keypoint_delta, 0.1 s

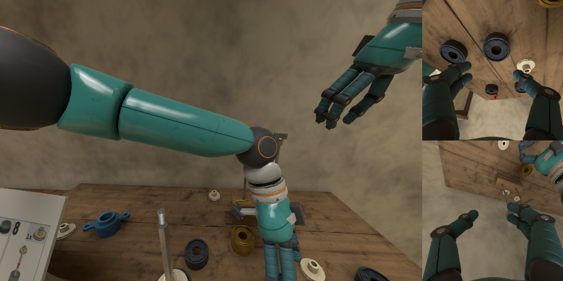R 260 38 286, -12 92 37, -95 0 -32, 50, tips 0 -34 145, 12 33 147, -12 34 147. L 145 297 167, 29 92 -26, 55 6 83, 73, tips 0 46 145, 12 -45 147, -12 -45 147. Base. Head 3 17. Camera 373, 0 29 96, 100 0 0

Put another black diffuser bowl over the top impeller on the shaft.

R500500500495500498503500501t500500500i500500500m500500500 L499504503502500503497500496i500499500m500500500 B500500500 E500500
